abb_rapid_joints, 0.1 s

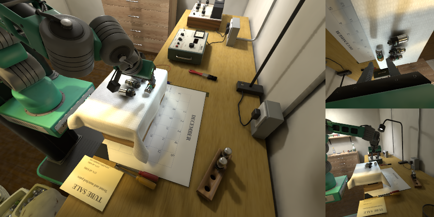R joints 13 13 8 92 -69 53 141, 506 124 251, 1 57 -82, -100 3 0, 44. Torso joints 435. Camera 693 -287 618, -18 62 -76, 95 30 2
MoveAbsJ [12.6,13.2,8.4,91.6,-68.6,53.0,140.6], vmax, fine, tool0;
g_MoveTo 44.1;
Set_torso [434.8];

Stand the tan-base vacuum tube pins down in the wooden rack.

MoveAbsJ [11.0,11.1,11.0,94.8,-62.6,50.5,135.9], vmax, fine, tool0;
